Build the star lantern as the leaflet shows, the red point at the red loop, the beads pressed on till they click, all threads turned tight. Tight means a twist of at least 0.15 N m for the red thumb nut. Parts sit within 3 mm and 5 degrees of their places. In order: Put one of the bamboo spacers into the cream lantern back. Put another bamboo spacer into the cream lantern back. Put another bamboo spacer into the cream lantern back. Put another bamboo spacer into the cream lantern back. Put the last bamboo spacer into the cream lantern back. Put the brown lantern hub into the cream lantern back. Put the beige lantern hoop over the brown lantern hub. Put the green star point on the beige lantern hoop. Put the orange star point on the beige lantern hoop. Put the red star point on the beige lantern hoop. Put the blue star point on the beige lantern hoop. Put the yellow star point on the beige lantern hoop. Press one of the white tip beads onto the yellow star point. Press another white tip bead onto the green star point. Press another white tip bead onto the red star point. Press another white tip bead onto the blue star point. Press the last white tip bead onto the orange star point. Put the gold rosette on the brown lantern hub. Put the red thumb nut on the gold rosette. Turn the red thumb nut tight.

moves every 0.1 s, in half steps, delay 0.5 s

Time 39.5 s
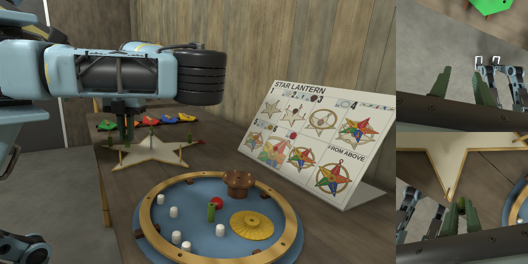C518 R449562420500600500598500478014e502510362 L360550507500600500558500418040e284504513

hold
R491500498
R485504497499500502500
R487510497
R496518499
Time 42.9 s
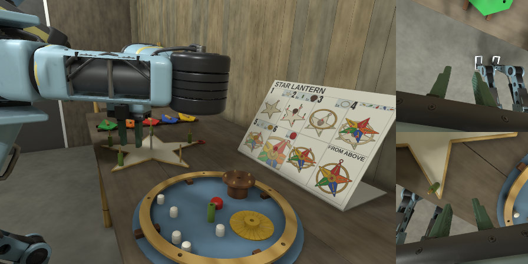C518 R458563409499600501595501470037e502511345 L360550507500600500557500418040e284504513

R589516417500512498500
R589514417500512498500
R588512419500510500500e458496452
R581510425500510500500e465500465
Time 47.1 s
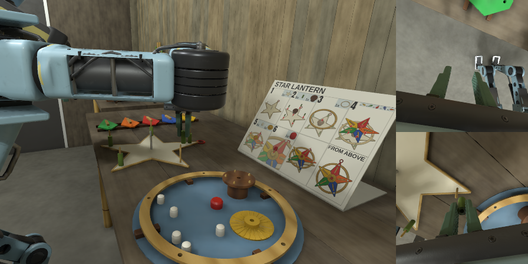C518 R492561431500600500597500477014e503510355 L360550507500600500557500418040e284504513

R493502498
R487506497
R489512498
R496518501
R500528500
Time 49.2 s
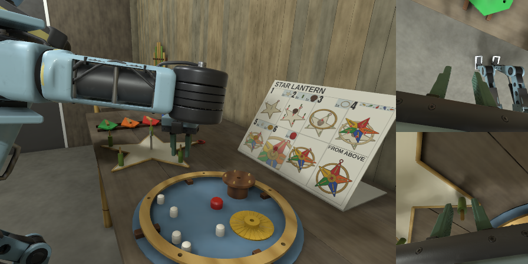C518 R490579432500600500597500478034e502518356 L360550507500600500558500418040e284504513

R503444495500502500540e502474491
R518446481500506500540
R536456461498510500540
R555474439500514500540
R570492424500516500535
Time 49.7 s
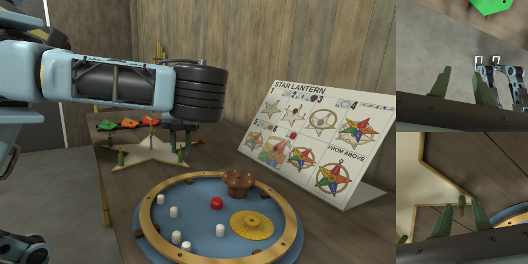C518 R490576432500600501597500478034e502516356 L360550507500600500557500418040e284504513

R577506416500516500500
R579514415500516500500
R577518416500516500500e479498431
R577518416500516500500e479496437
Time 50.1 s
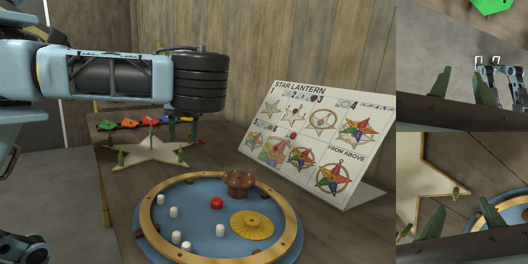C518 R494564428500600500596500473069e502511351 L360550507500600500557500418040e284504513

R575516418500516498500e482494449
R568516424498516499500
R551508445500512498500
R532504463500508500500
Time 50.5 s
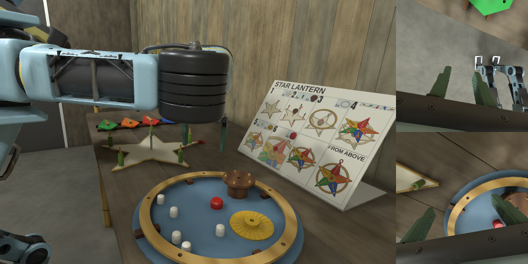C518 R510565410500600501593500462104e500511334 L360550507500600500557500418040e284504513

R516502482
hold
hold
hold
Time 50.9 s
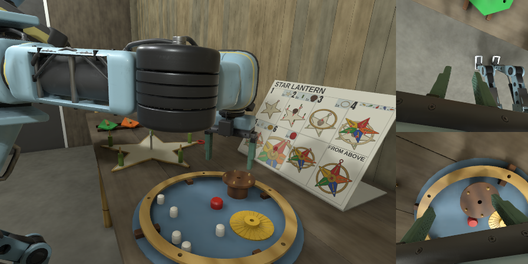C518 R526568393501600500587500451104e495510322 L360550507500600500557500418040e284505513

R500510500
R501522498
R501532498
R500536498
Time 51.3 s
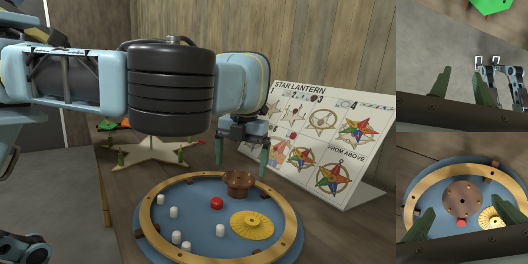C518 R530569388501600500586500448104e494510320 L360550507500600500558500418040e284505513

R500534500
R500526500502500500460
R500514500502500500460
R500504498500500500460
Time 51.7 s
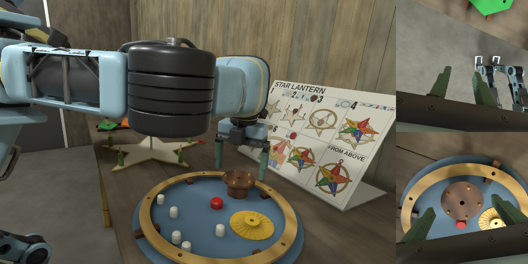C518 R530572388501600500586500448104e494511320 L360550507500600500558500418040e284505513

R500500500500500500460
R500500500500500500490
R500500500500500500490
R500500500500500500490
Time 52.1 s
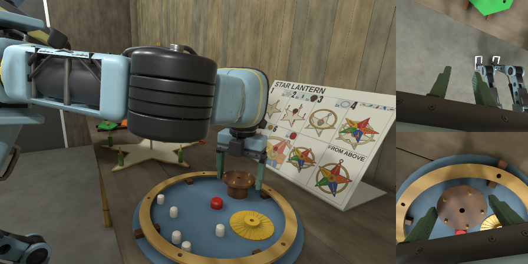C518 R530578388501600501586500448087e494512320 L360550507500600500557500418040e284505513

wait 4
R499482502
R492462510
R471442532
R447432556500498500500
R429436574e518484541
R418450585498498500500
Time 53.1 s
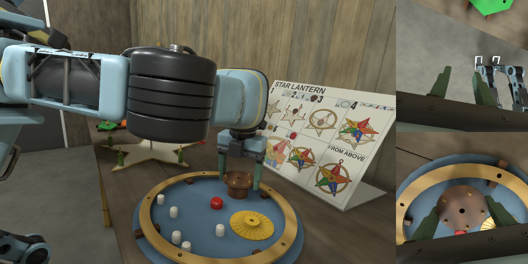C518 R530578387501600501586500448081e494513320 L360550507500600500557500418040e284505513

R413464591
R411474591500498500500
R411478593e520492586
R410482596502498501500e516488595
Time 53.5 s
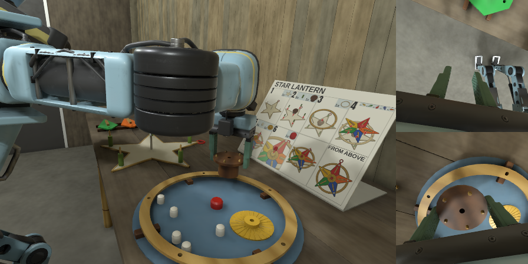C518 R522566396501600501586500449081e495511322 L360550507500600500558500418040e284505513

R409488594500498502500e511490604
R409492594
R410496596500498500500
R410500596
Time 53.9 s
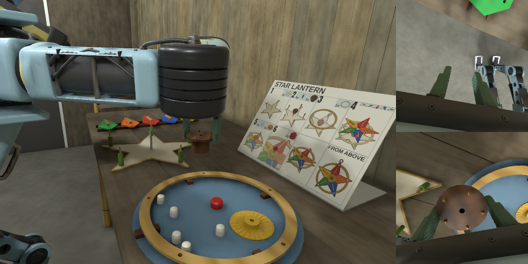C518 R503558415501600500587499450081e500509336 L360550507500600500557500418040e284504513

R411502593502498501500e478498614
R416504588502498501500e472496605
R434506567e474498580
R457506545
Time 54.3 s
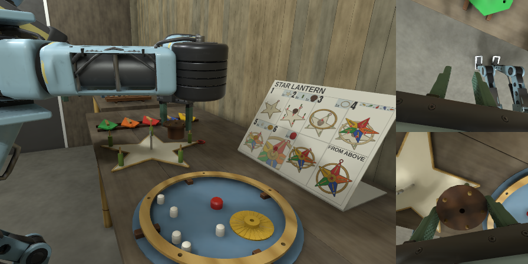C518 R483556436500600500587500451081e503507358 L360550507500600500558500418040e284504513

R480502521
hold
R500500500
hold
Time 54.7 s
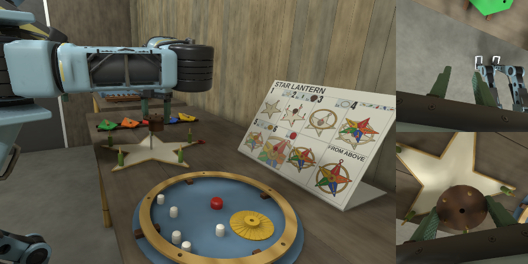C518 R465556455500600500588500452081e498507383 L360550507500600500558500418040e284504514

hold
R500504500
R500508500500498500500
R500516500
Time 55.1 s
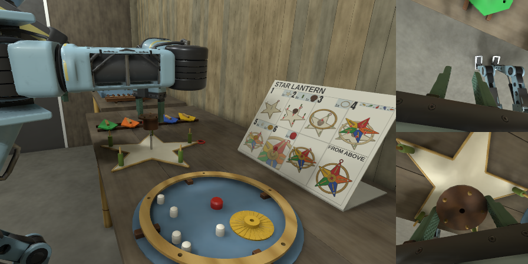C518 R461557459500600501588501452081e495507390 L360550507500600500557500418040e284505513

R500520500
R500516500
hold
hold
hold
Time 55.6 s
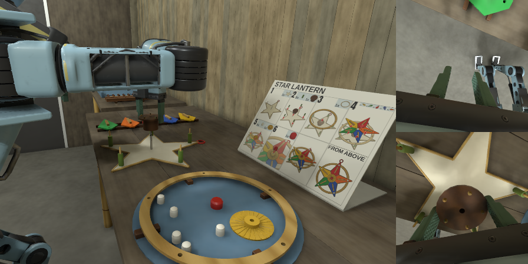C518 R461558459500600501588501452081e495508390 L360550507500600500557500418040e284505513

R500518500
R500538500
R500558500
R500564500
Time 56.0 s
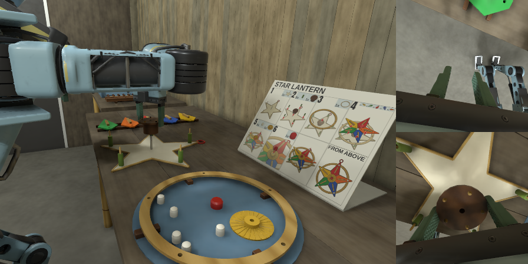C518 R461561459500600501588501453081e495509390 L360550507500600500558500418040e284505513

R500558500
R498538500e498514500
R498518500
hold
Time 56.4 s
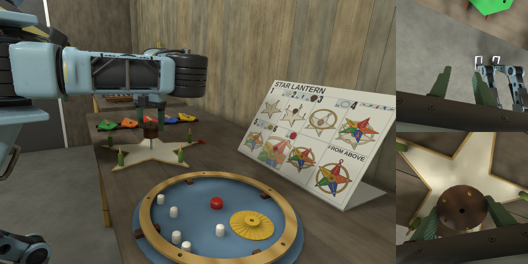C518 R461566459500600501588501453081e495512390 L360550507500600500558500418040e284505513

hold
R500500500500500500519
hold
hold
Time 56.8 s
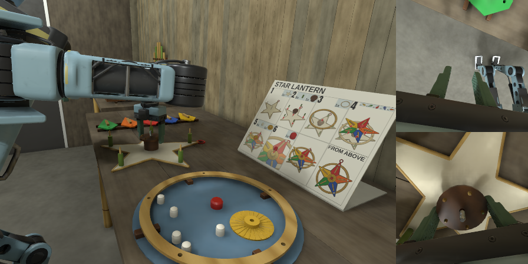C518 R461577459500600501588501453081e495518390 L360550507500600500558500418040e284504513

hold
R500496500
R500482500
R500466500500500500460
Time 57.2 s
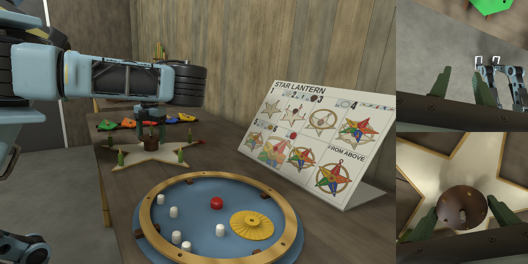C518 R461577459500600501588501453097e495518390 L360550507500600500557500418040e284504513

R501450496500500500460
R505440486500500500460
R511444460500500500464
R517456432500498500500e524472437
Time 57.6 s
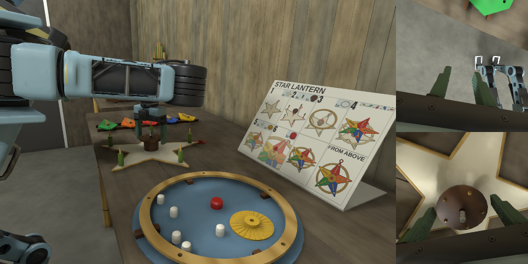C518 R460577459500600501588501453100e495517390 L360550507500600500557500418040e284504513

R523476406
R525496391500498500500
R526512385498498500500
R526518385498498500500
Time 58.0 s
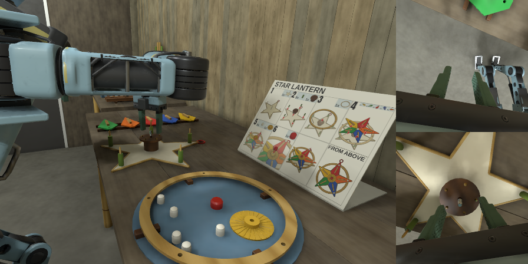C518 R461565457500600501588501453054e496513389 L360550507500600500558500418040e284504513

R526522387498498500500
R526526385498498500500
R526526385498498500500e478498372
R526526387498496500500
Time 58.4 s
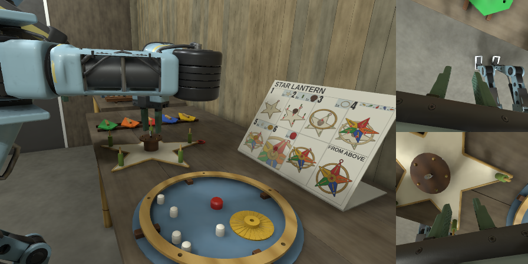C518 R466562437500600502589501454040e501510371 L360550507500600500557500418040e284504513

R525522391
R522518396
R518510422
R513506450500498498500
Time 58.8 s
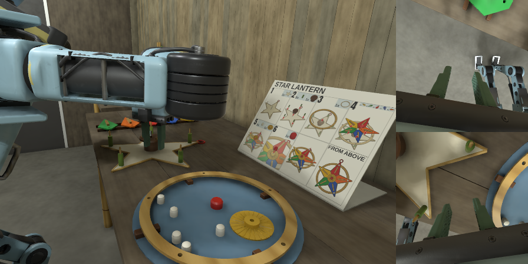C518 R472567412500600501589500455040e502512344 L360550507500600500557500418040e284504513

R507502478
hold
R500500500
hold
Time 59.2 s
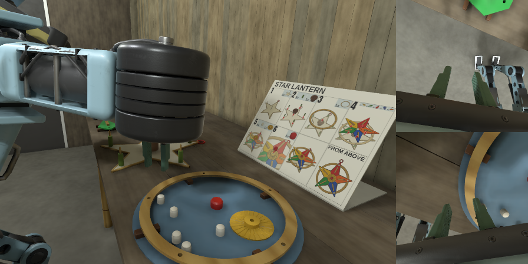C518 R477571389500600501590500457040e492511316 L360550507500600500557500418040e284504513

R500502500
R500514500
R500530500
R500544500
R500550500500500502500
R500544500
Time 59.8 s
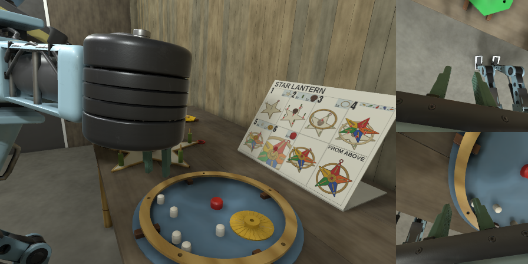C518 R479571385501600501591499458040e488510308 L360550507500600500558500418040e284504513

R500534500500500500460
R498518500
R500506500
hold
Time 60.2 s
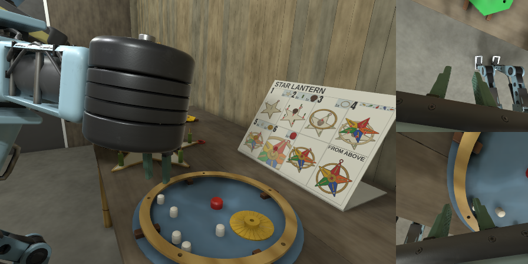C518 R479577385501600501591499458040e488511309 L360550507500600500557500418040e284504513

hold
hold
R500484500
R497466503
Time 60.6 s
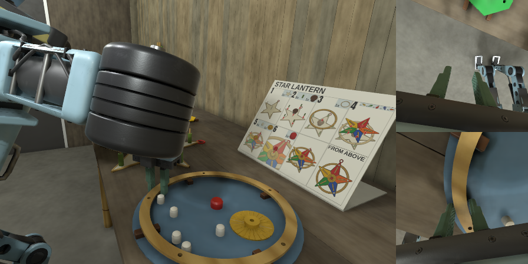C518 R479584385501600501591500458023e489513310 L360550507500600500557500418040e284504513

R487448524
R474438545
R458440574e550494589
R446452593500498500500
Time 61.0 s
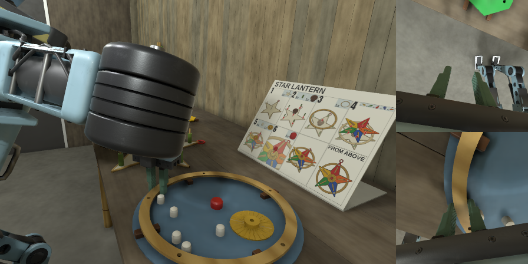C518 R479584385501600500591500458022e489513310 L360550507500600500557500418040e284504513

R441466605
R437476608500498500500
R435484608e521500657
R435488608500498500500e504498655
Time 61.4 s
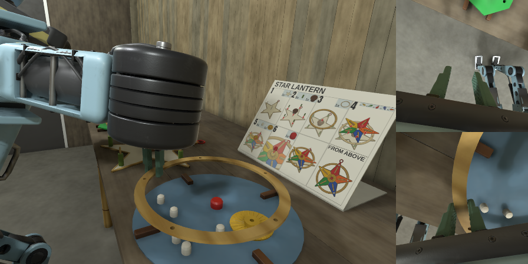C518 R474573391501600501590500457022e491512314 L360550507500600500558500418040e284504513

R436494610e490496648
R436496610502498500500e475498644
R435498608e464500634
R435502608502498500500e455502624
